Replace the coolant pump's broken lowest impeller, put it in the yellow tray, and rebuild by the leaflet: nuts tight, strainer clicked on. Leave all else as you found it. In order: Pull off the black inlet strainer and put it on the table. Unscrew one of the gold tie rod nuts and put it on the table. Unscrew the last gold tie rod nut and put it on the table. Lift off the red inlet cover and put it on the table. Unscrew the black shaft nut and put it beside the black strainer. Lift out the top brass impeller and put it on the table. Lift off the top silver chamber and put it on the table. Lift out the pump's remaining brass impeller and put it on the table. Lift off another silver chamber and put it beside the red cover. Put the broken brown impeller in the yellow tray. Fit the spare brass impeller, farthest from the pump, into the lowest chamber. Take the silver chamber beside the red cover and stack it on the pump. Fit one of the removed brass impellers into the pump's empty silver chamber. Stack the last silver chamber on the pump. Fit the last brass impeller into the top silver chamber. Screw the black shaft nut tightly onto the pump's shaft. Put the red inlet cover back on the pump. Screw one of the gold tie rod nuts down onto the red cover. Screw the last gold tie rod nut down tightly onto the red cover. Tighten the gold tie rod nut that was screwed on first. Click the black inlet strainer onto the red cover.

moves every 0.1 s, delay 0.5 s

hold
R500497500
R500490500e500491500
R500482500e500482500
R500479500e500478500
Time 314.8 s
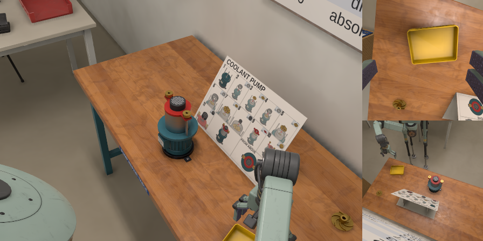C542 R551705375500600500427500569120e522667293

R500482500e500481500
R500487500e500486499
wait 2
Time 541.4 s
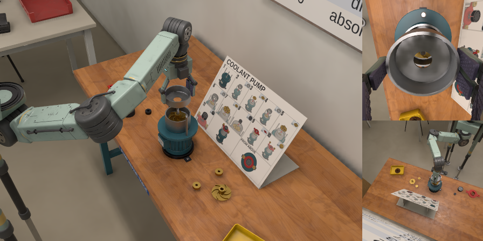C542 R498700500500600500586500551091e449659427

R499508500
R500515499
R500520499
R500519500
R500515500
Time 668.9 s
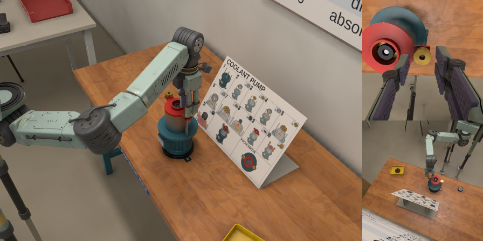C542 R506701487500600500555500417037e449664421

hold
hold
hold
hold
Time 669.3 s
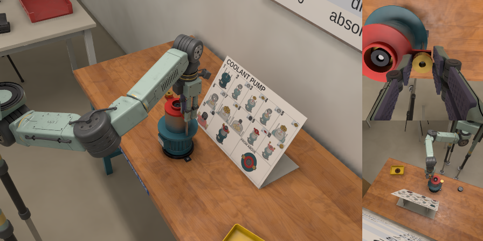C542 R506706487500600500556500417027e449666420

hold
R500500500500512500500
R500500499500523500500
R500500499500526500500
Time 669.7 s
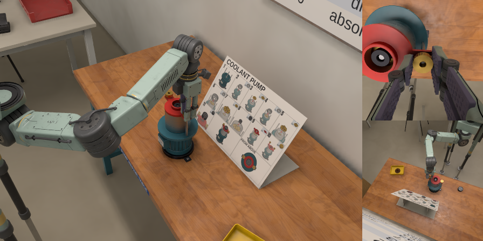C542 R506706487500600500556500417026e449666420

R500500499500526500500
R500500500500526500500
R500499500500525500500
R500499499500516500500
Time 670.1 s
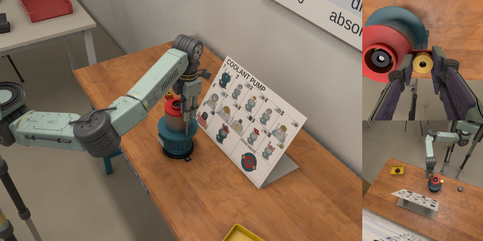C542 R506706487500600500550500413026e449665420

hold
hold
R500499500499501500511
hold
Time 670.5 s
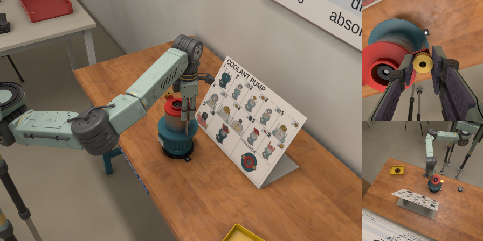C542 R506706487500600500513500401026e448663420

hold
hold
R500499500
R500489500
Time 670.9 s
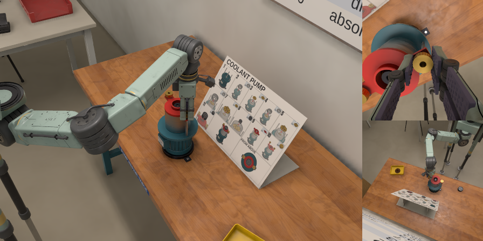C542 R506706487500600500500500400026e447662420

R498479501500498500500
R491476509500492500500
R483480518500484500537
R474486527500474500500
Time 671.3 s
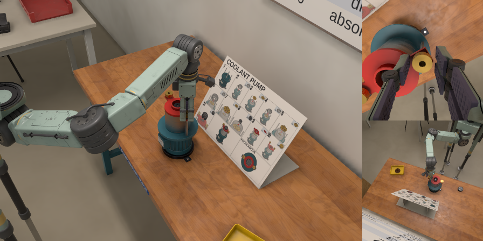C542 R506705487500600500499500400037e447662420

R467491535500466501500
R464496538500464501500
R463500539500463500500
R463504538500464500500
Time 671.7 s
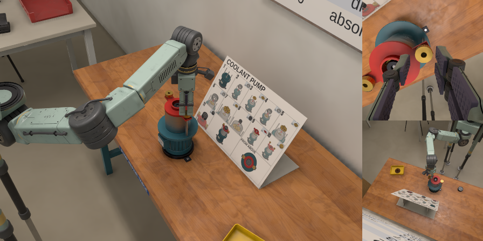C542 R504698488500600500504500400037e447659422

R463507538500463501500
R465510537500464501500
R465513537501465501500
R465517536501466501500
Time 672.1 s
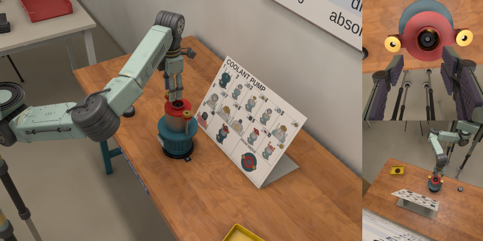C542 R490693503500600500549500413060e448657427

R466521535500466501500
R467525534500468500500
R469530532501470500500
R473534528501473501500
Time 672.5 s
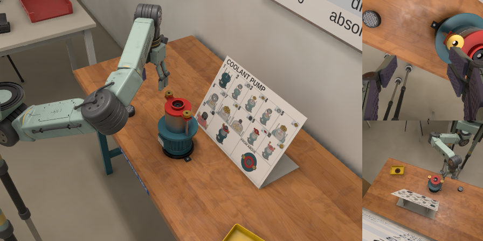C542 R474696519501600499588499453074e453660435

R476539526500476501500
R480543521500480500500e507527519
R484545516501484500500
R489543510501490500500
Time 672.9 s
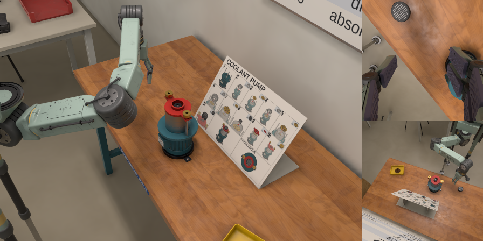C542 R459706535500600499600500503074e457666447

R494538506500495500500
R497529503500497500500
R499519501
R500509500501500500500
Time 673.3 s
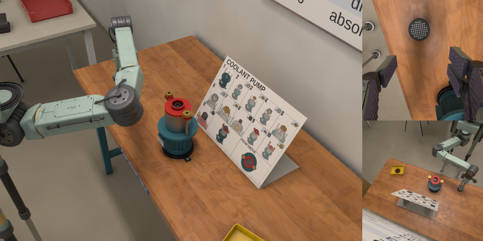C542 R448723546500600499592500539074e460676458

hold
hold
hold
R500511500500500500491
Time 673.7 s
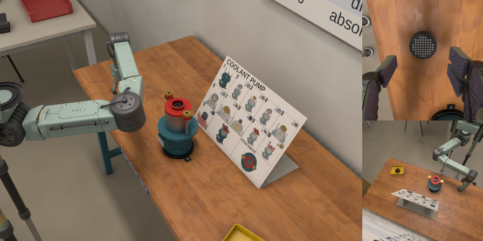C542 R445739549500600499587500549074e462684461

R500524500
R501529500
R501528500
R500522500
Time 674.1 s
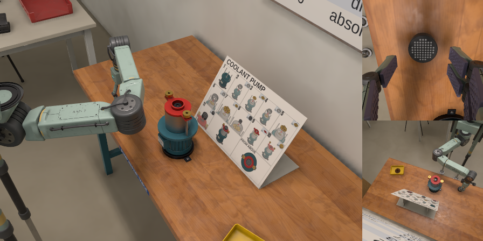C542 R445742549500600500587500550074e462686461

R499517500
R500509500
hold
hold
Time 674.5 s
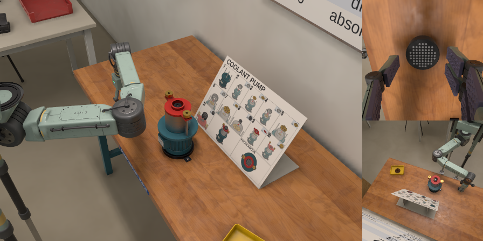C542 R445750549500600500587500550065e462690461

R500500500500500500479
hold
hold
hold
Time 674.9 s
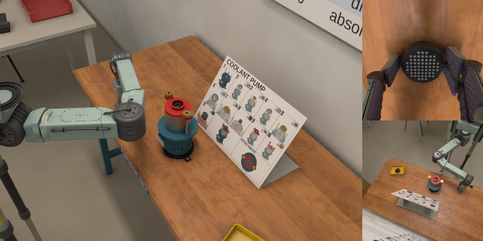C542 R445758549500600500587500550065e462693461

hold
hold
hold
hold
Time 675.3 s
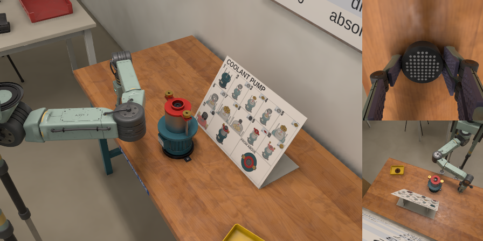C542 R445758549500600500587500550056e462693461

hold
hold
R500486500
R501470499
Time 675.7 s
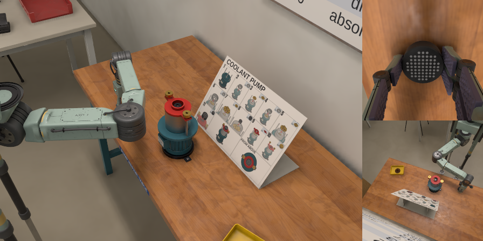C542 R445758549500600500587500550054e462693461

R504458496
R507453493e499481491
R512451489
R516453485
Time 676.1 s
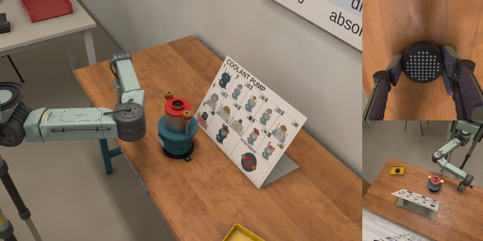C542 R445757549500600500587500550054e462693461

R520454482
R522458480e493472480
R525460477e491469477
R526462475e491475478
